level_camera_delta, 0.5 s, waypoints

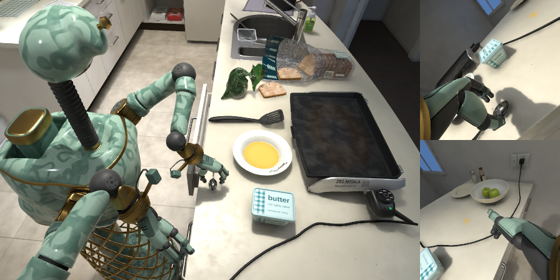R -50 552 234, 68 64 36, 13 37 -92, 0, tips 54 80 67, 19 68 88, 4 71 94. L 10 715 470, 5 100 0, -100 5 4, 40, tips 13 -13 104, 18 -66 105, 4 -66 105. Camera 751, 0 74 67, 100 0 0

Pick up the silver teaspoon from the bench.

R499500500500500500500i500500500m500500500 L500526500500500500501t500500500i500500500m500500500
